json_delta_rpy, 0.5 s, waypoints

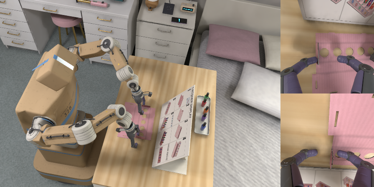R 544 -131 2, 35 -1 -94, 0 100 -1, 47, tips 0 -32 130, 0 32 130. L 547 72 25, 35 -14 -93, 1 -99 15, 48, tips 0 33 130, 0 -32 131. Base. Camera 586 -772 1404, -5 57 -82, 99 16 5

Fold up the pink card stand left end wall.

{"right": {"position": {"x": -0.4, "y": 0.1, "z": -5.0}, "rotation": {"roll": -0.6, "pitch": 0.2, "yaw": 0.0}, "grip": 0.43, "thumb": {"thumb_x": 0.0, "thumb_y": -0.1, "thumb_z": 0.0}, "index": {"index_x": 0.0, "index_y": 6.0, "index_z": 5.0}}, "left": {"position": {"x": -1.3, "y": 23.0, "z": -6.7}, "rotation": {"roll": 3.9, "pitch": 0.3, "yaw": 0.0}, "thumb": {"thumb_x": 0.0, "thumb_y": 0.1, "thumb_z": 0.0}, "index": {"index_x": 0.0, "index_y": -0.1, "index_z": 0.5}}, "base": {"forward": 0.1, "left": -0.1, "turn_left": 0.0}}
